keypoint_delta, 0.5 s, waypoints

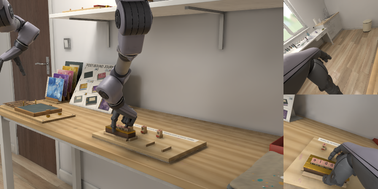R -85 352 1205, -21 95 22, 79 3 61, 32, tips 15 14 125, 23 77 126, 5 45 63, -12 43 56, -28 40 51. L -620 149 1422, -2 99 16, 96 -2 27, 96, tips 15 12 123, 26 -105 124, 5 -106 125, -16 -106 122, -40 -102 103. Camera 406, 0 17 99, 100 0 0

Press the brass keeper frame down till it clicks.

R500486500505500502498500497t500500500i500501500m500499511r500498510l500498507 L500500500
